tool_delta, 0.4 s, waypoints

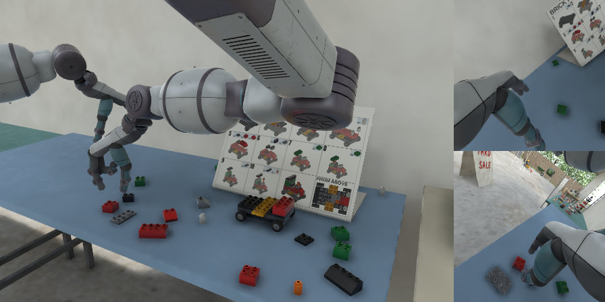R -312 373 850, 0 100 0, -97 0 25, 27, tips 21 25 153, 22 91 155, 9 54 93. L -344 283 1049, -1 100 0, -64 -1 -77, 119, tips 21 14 152, 30 -130 154, 6 -130 154. Base. Camera 447, 0 31 95, 100 1 0

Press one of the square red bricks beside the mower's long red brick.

R502502508500500501501t499500500i500499500m500500500 L500500500t500500500 B500500500
